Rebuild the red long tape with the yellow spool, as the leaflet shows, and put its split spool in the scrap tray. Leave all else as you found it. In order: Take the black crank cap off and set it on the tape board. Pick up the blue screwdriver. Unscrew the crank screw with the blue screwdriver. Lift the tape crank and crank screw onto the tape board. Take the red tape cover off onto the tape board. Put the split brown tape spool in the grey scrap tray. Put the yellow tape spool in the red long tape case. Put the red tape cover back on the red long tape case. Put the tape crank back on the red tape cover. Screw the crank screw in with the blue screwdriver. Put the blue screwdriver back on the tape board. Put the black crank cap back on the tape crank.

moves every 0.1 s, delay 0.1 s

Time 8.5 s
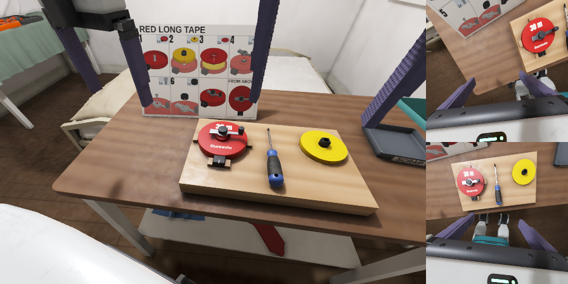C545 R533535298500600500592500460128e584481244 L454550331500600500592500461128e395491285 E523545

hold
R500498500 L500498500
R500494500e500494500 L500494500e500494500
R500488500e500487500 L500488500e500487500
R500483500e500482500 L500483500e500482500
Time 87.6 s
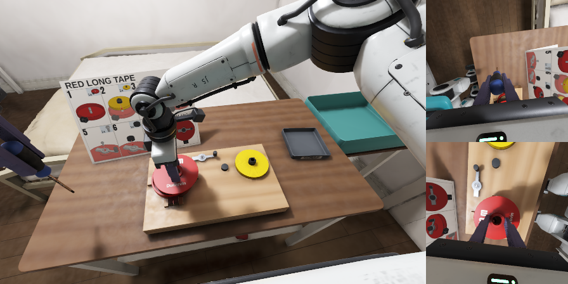C550 R480617313500600500516500401043e546514305 L408581299500600500481500598029e369532237 E492550

R545502478e533481499
R543506479e530486498
R538509482e524490498
R529514486e516500501
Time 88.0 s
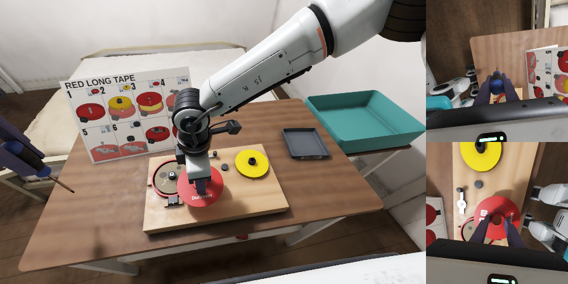C550 R497619305500600500516500401043e559506304 L408580299500600500481500598029e368532237 E492550

R518519491e506506503
R509522495
R502521499e498516506
R500516500e500517506
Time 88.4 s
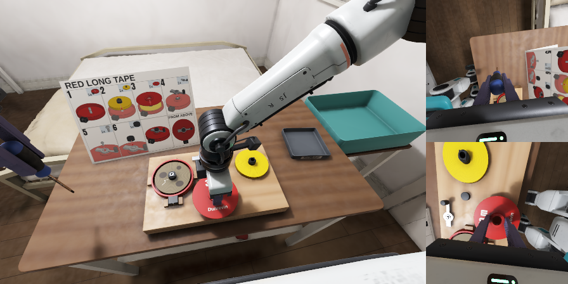C550 R504629302500600500516500401043e560511306 L408580299500600500481500598029e369532238 E492550

R500510500e502512504
R500505500e502506502
hold
hold
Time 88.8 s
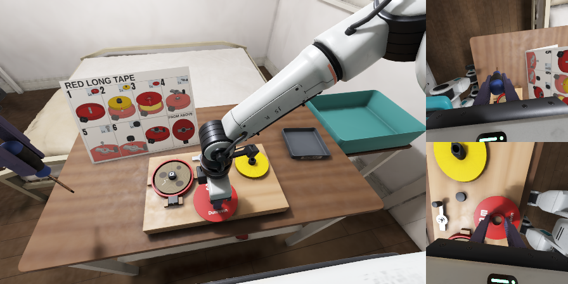C550 R504631302500600500516500401043e561515307 L408580299500600500481500598029e369532237 E492550

R500500500500500500513
hold
hold
hold
hold
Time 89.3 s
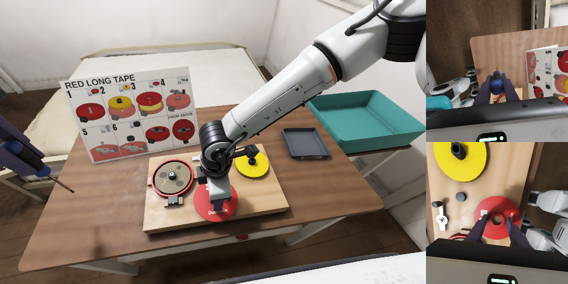C550 R504631302500600500516500401056e561515307 L408580299500600500481500598029e369532237 E492550

R500496500
R499490501
R496483502
R492479504
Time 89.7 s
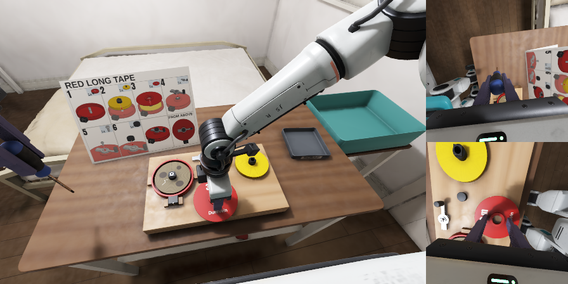C550 R504628302500600500516500401056e562513307 L408580299500600500481500598029e369532237 E492550

R482480509
R472484514
R463489517
R457493520
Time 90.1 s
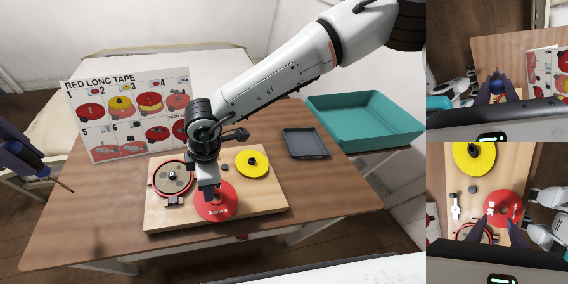C550 R494620307500600500516500401056e555513306 L408580299500600500481500598029e369532238 E492550

R456496521
R458497520
R465499517
R474501512
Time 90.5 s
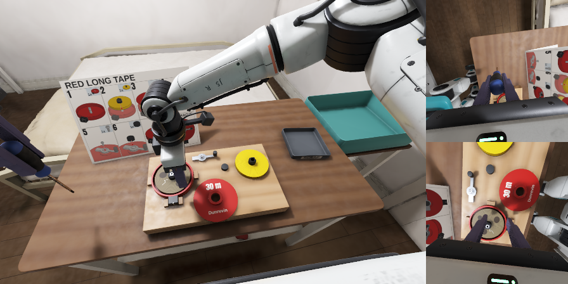C550 R474618316501600499516499401056e541520306 L408580299500600500481500598029e369532237 E492550

R485502508
R493502505
R497502502
hold
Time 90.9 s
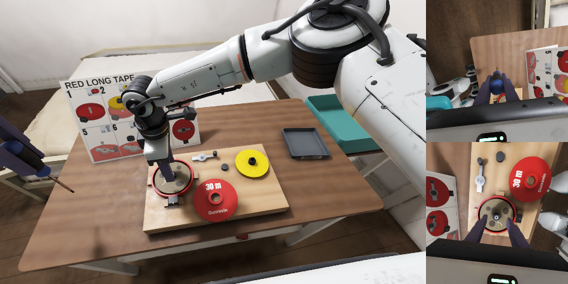C550 R469619319501600499516499401056e536523305 L408580299500600500481500598029e369532237 E492550

hold
hold
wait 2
R501503500
R501508500
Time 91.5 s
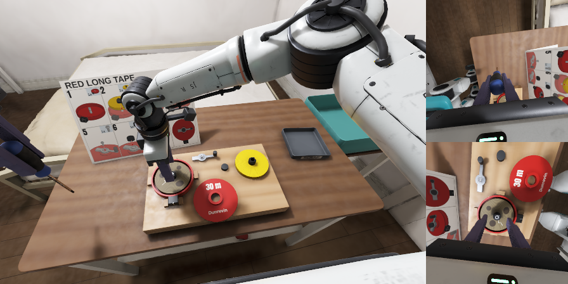C550 R469619319500600500516500401056e537523305 L408580299500600500481500598029e369532237 E492550

R500513500
R500516500500500501500
R500515500
R500511500
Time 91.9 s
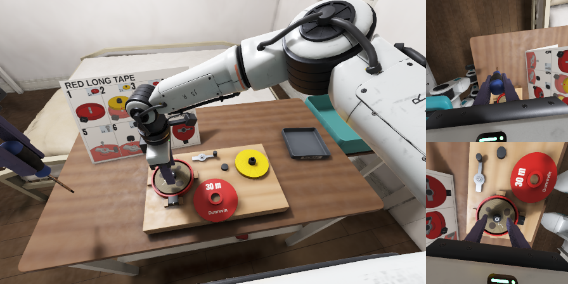C550 R469625319500600500516500401056e536527305 L408580299500600500481500598029e369532237 E492550

R500506500
R500504500
hold
hold
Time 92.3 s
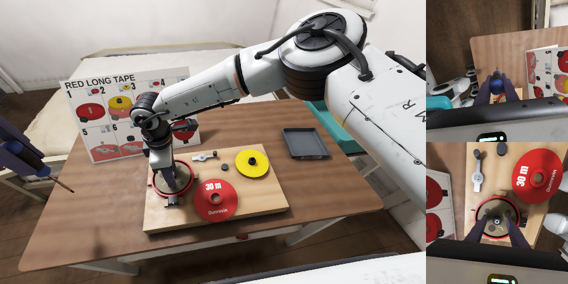C550 R469628319500600500516500401056e536528305 L408580299500600500481500598029e369532237 E492550

hold
R500500500500500500460
R500500500500500500460
R500500500500500500460
hold
R500500500500500500460
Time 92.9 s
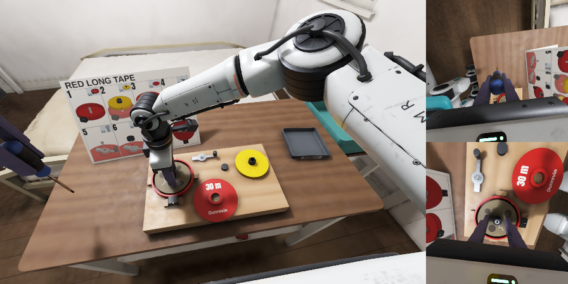C550 R469628319500600500516500401025e536528305 L408580299500600500481500598029e369532237 E492550

R500500500500500500475
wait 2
R500498500
R500496500e498495499
R500491500
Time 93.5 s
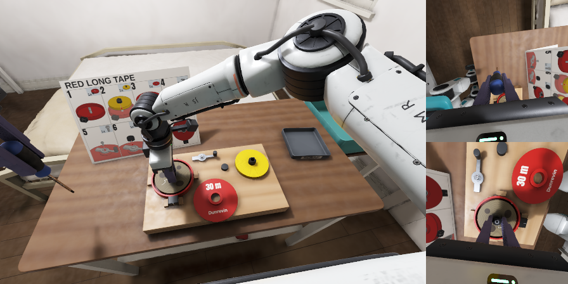C550 R469628319500600500516500401025e536527305 L408580299500600500481500598029e369532237 E492550

R500486500
R500481500
R500478500
R504478501
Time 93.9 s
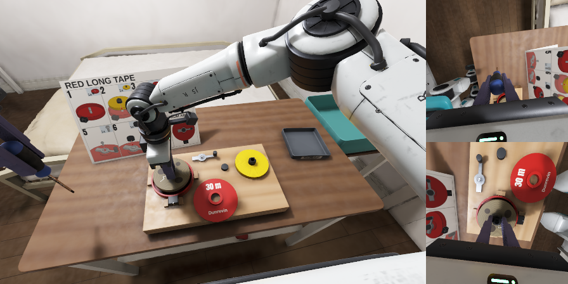C550 R469619319499600500516500401025e537522305 L408580299500600500481500598029e369532237 E492550

R512482504
R522486508
R533491512
R542495515
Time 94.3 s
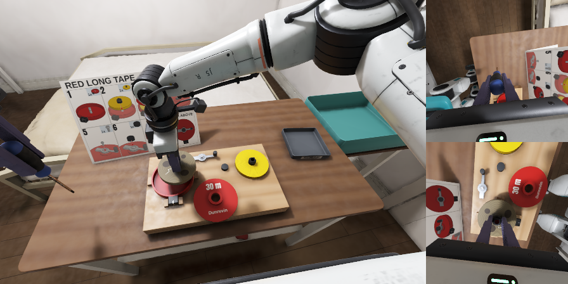C550 R479614322499600500516500401025e547517306 L408580299500600500481500598029e369532237 E492550

R547499517
R548500518e538494502
R548501517e537494499
R548501517
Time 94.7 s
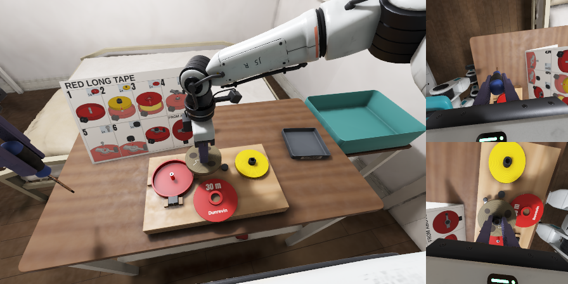C550 R500614330499600500516500401025e565515307 L408581299500600500481500598029e369532237 E492550

R548501517
R549501518
R548501517
R548501517
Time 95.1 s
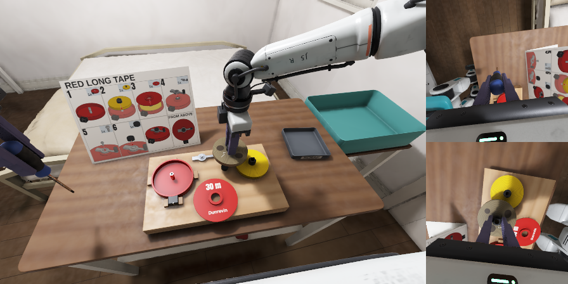C550 R522614337499600500516500401025e582516305 L408580299500600500481500598029e369532237 E492550

R548501518
R548501518e533511490
R549501517
R548501517
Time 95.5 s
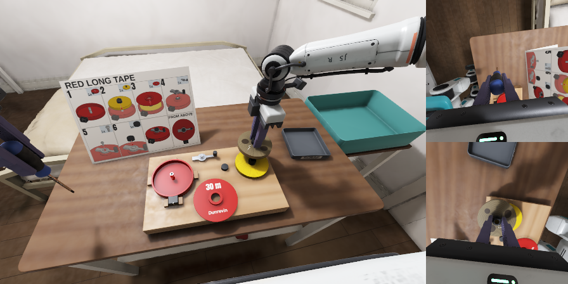C550 R543615345499600500516500401025e597520300 L408580299500600500481500598029e368532237 E492550

R548501517
R548501518
R548500518
R548500517e517513491
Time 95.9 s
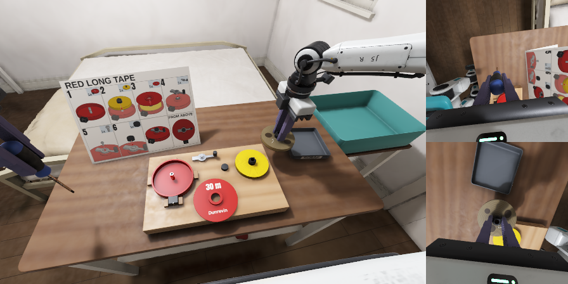C550 R565616353499600500516500401025e606523296 L408580299500600500481500598029e368532237 E492550

R548501517e514512492
R548502518e509508494
R547501517e505506497
R541503515
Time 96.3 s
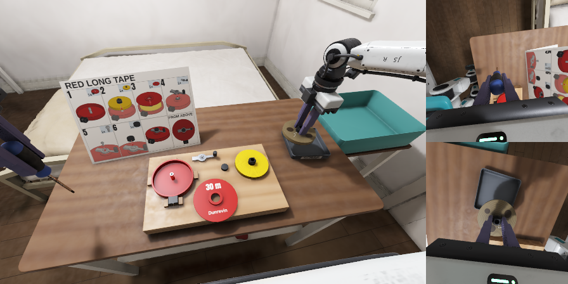C550 R589617362499600499516500401025e611528293 L408581299500600500481500598029e369532237 E492550

R533508512
R522513508
R510518504
R503519502
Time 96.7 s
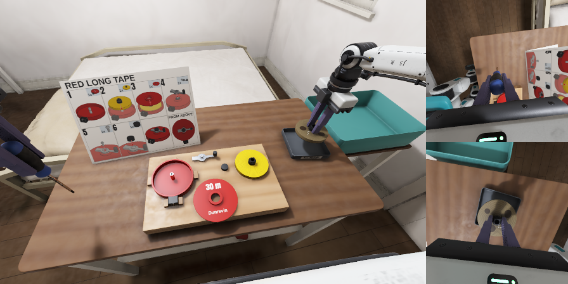C550 R597623365499600500516500401025e610533294 L408580299500600500481500598029e368532237 E492550

R500518501
R500515500
R500510499
R500504500
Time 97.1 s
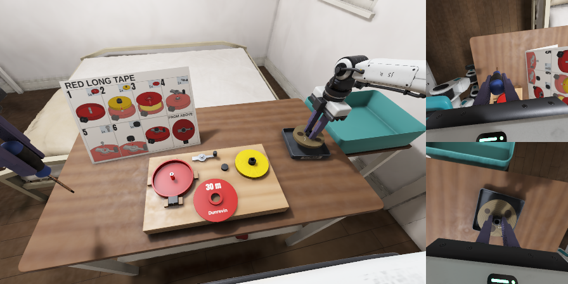C550 R597629365500600500516500401025e609536295 L408580299500600500481500598029e369532237 E492550

hold
hold
hold
R500503500
R500507500
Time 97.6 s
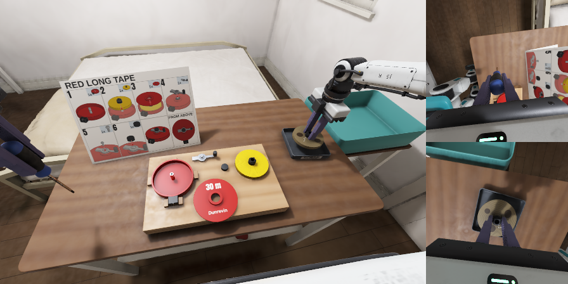C550 R597631365500600500516500401025e609537295 L408580299500600500481500598029e369532237 E492550

R499513500
R499516500
R500515500
R500511500
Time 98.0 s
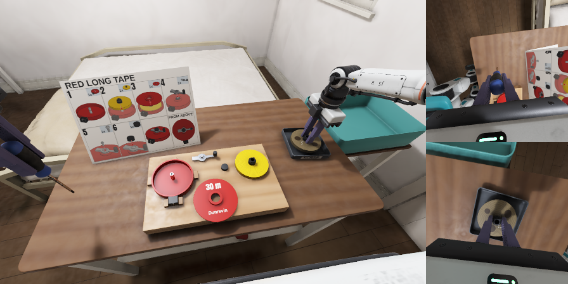C550 R597637365500600500516500401025e607540296 L408580299500600500481500598029e369532237 E492550

R500506499
R500502500
hold
R500500500
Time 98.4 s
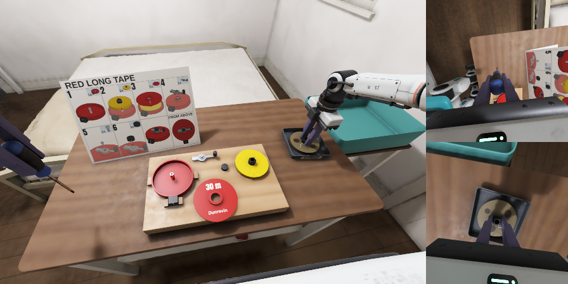C550 R597639365500600500516500401025e607541297 L408580299500600500481500598029e369532237 E492550

hold
hold
R500500500500500500519
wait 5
R500498500
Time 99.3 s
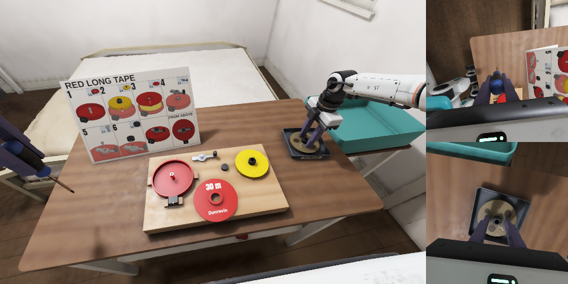C550 R597639365500600500516500401044e607541297 L408581299500600500481500598029e369532237 E492550

R500493500
R501484499
R500473499
R496467498
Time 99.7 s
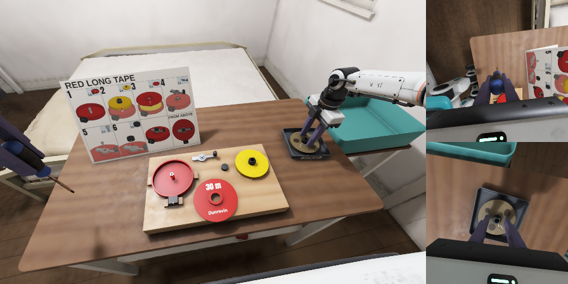C550 R597632365500600500516500401044e609537295 L408580299500600500481500598029e369532237 E492550

R490468495e506480495
R481475490
R470484484
R461491479
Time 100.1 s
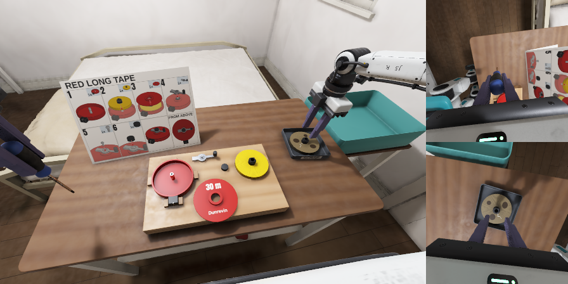C550 R591621361500600500516500401044e612530293 L408581299500600500481500598029e369532237 E492550

R456495477
R454497476
R453497476e492491505
R453497476e488491508
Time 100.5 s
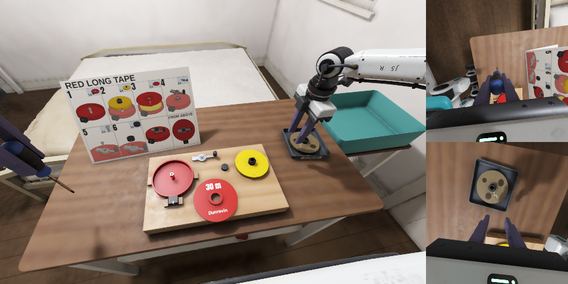C550 R568619350500600500516500401044e611526293 L408581299500600500481500598029e368532237 E492550

R453497475e486492509
R454498476
R455498476
R459499478
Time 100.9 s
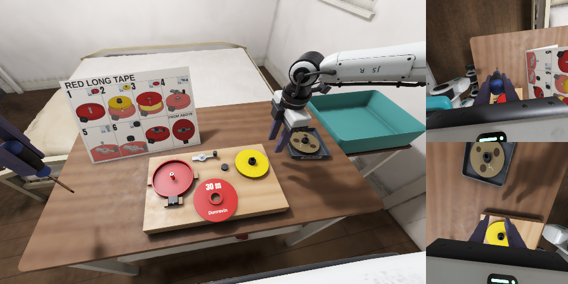C550 R550618340500600500516500401044e604523297 L408580299500600500481500598029e369532238 E492550

R466502482500499500500
R476503487
R487503493
R495503498
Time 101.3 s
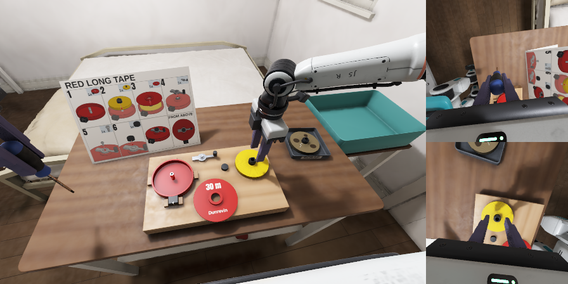C550 R537618333501600500517500401044e598522301 L408580299500600500481500598029e369532238 E492550

hold
hold
hold
R500503500499501500500
R500508500499502500500
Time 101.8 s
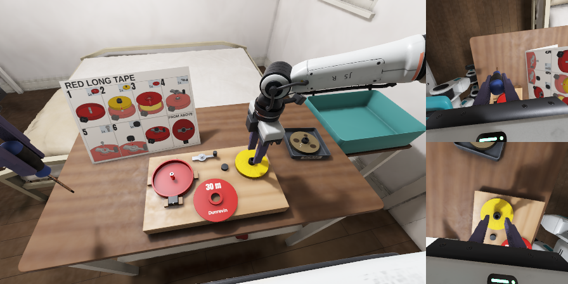C550 R536619333500600500517500401044e597523301 L408580299500600500481500598029e369532237 E492550

R500515500500502500500
R501519500500502500500e496506503
R500518500
R500514500
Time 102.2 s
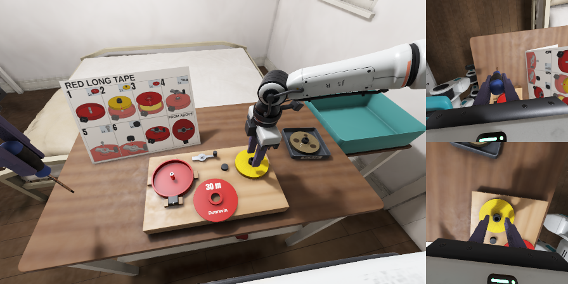C550 R536626333500600499514499401044e596526302 L408580299500600500481500598029e369532237 E492550

R500508500
R500503500
R500501500
hold
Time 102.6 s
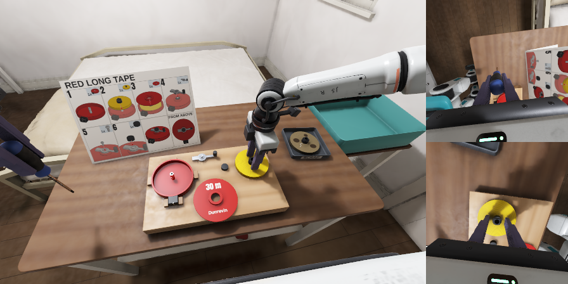C550 R536629333500600499514499401044e595527303 L408580299500600500481500598029e369532237 E492550

hold
R500500500500500500460
R500500500500500500460
R500500500500500500460
hold
R500500500500500500460
R500500500500500500474
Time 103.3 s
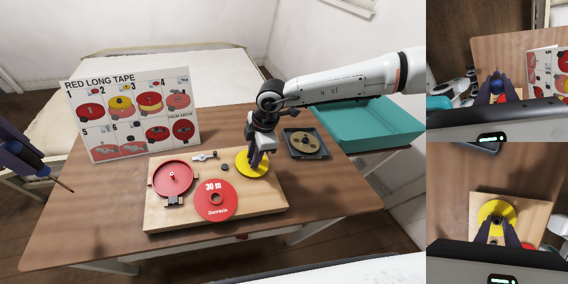C550 R536629333500600499514499401026e595527303 L408580299500600500481500598029e369532237 E492550

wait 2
R500498500
R500495500
R500488500
R500480500
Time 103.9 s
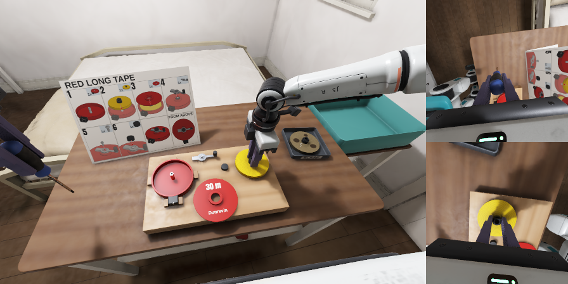C550 R536627333500600499514499401025e596526302 L408580299500600500481500598029e369532237 E492550

R496475499
R490475498
R479479496
R467486493
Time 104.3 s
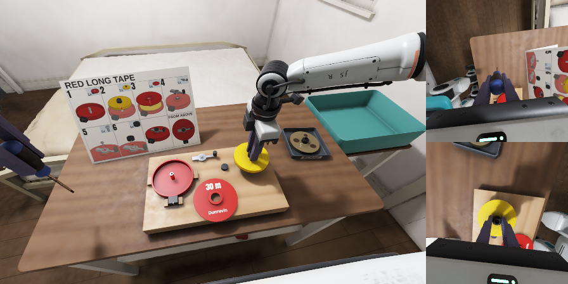C550 R531616332500600499514499401025e594521302 L408580299500600500481500598029e368532238 E492550

R457492491e465493512
R451495489500499500500
R448496489
R448497488
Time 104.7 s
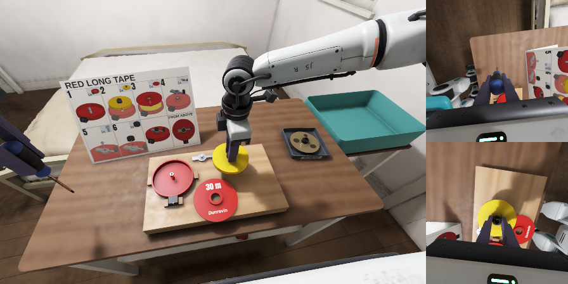C550 R507614327501600499515499401025e577520307 L408580299500600500481500598029e369532237 E492550

R448496489501499501500
R448496489
R448496489e454500499
R449496489
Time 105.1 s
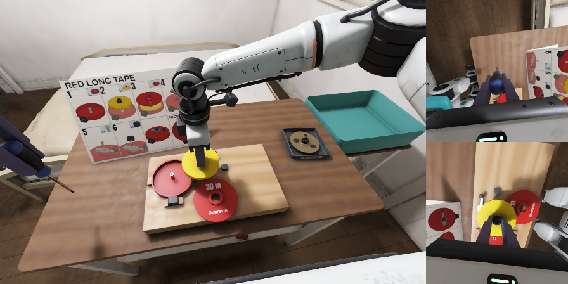C550 R487613322501600500515499401025e556521309 L408580299500600500481500598029e369532237 E492550

R454499491
R463504492
R476510495501499501500
R489514498
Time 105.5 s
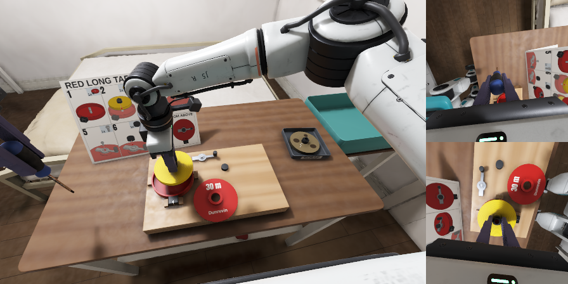C550 R470615319500600500516500401025e541524306 L408580299500600500481500598029e369532238 E492550

R497514499
R499510500
R500505500
R500502500
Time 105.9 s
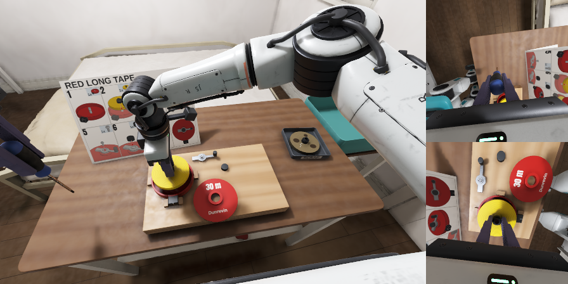C550 R469619319500600500516501401025e539527306 L408580299500600500481500598029e369532237 E492550

hold
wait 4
R500500500
R500501500
R500502500
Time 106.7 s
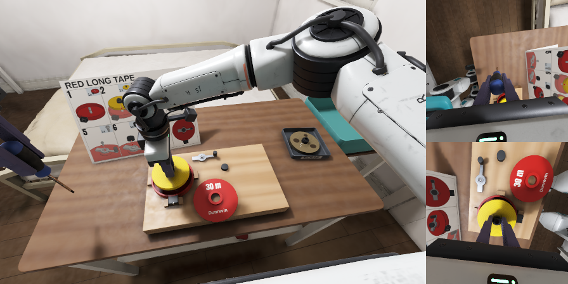C550 R469620319500600501516501401025e539527306 L408580299500600500481500598029e369532237 E492550

R500503500
R500503500
R500503500
R500504500
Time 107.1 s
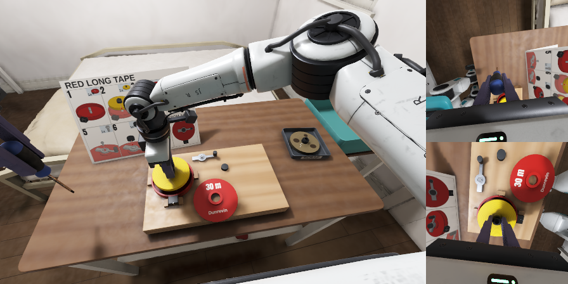C550 R469621319500600501516501401025e539528307 L408580299500600500481500598029e369532237 E492550

R500505500
R501505499
R501504499
R500504500
